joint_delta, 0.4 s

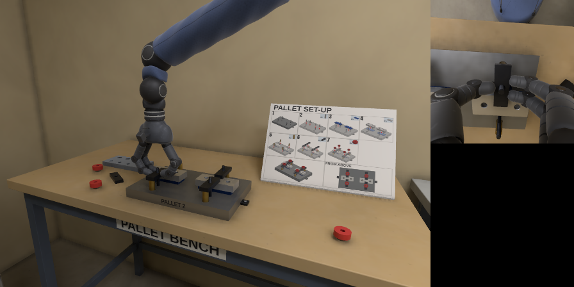R joints 90 51 -118 123 -66 -15 86, 563 -288 924, 0 -1 -100, 30 95 -1, 22, tips 0 -24 158, 15 21 159, -15 21 159. Torso joints 871. Base. Camera -187 -543 1239, 96 10 -26, 10 -99 1

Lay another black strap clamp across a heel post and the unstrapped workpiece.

R504502503505495503503508t500495500i500505500m500505500 B500500500
